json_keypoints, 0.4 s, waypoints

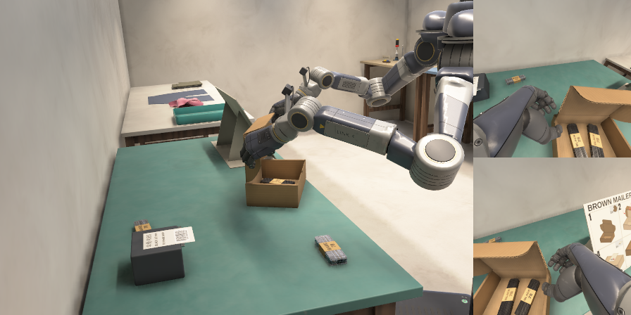R 585 -65 179, 12 65 -75, 97 -23 -4, 33, tips 15 23 125, 22 71 125, 4 71 126, -12 71 121, -27 73 109. L 588 225 178, 14 -70 -70, -97 -24 5, 33, tips 15 -23 125, 22 -71 125, 4 -70 125, -12 -71 121, -27 -73 110. Base. Camera 334 1348 533, 27 -92 -30, -96 -26 -7
{"right": {"points": [570.7, -142.9, 269.0, 559.1, -58.8, 180.1, 610.8, -71.0, 177.7], "thumb": [14.8, 23.0, 124.6], "index": [21.7, 71.5, 125.4], "middle": [3.6, 70.9, 125.5], "ring": [-12.5, 70.6, 121.4], "little": [-27.4, 72.8, 109.4]}, "left": {"points": [571.2, 308.6, 262.0, 561.9, 218.4, 179.0, 613.1, 230.9, 176.5], "thumb": [15.1, -23.0, 124.7], "index": [22.2, -71.4, 124.8], "middle": [4.3, -70.2, 125.4], "ring": [-12.2, -70.8, 121.3], "little": [-27.2, -73.0, 109.6]}, "base": [0.0, 0.0, 0.000]}

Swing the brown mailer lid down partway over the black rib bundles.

{"right": {"points": [639.8, -175.4, 273.0, 593.2, -99.3, 188.3, 646.1, -90.8, 183.9], "thumb": [14.5, 22.8, 124.8], "index": [20.9, 70.8, 125.8], "middle": [3.7, 71.2, 126.0], "ring": [-12.5, 71.2, 121.1], "little": [-27.4, 73.6, 109.4]}, "left": {"points": [640.4, 339.0, 266.6, 594.9, 257.0, 187.3, 646.5, 248.7, 183.5], "thumb": [15.3, -22.2, 124.5], "index": [21.4, -70.7, 125.8], "middle": [4.3, -71.0, 125.4], "ring": [-12.2, -70.7, 121.2], "little": [-27.9, -72.2, 109.2]}, "base": [0.1, -0.1, 0.000]}
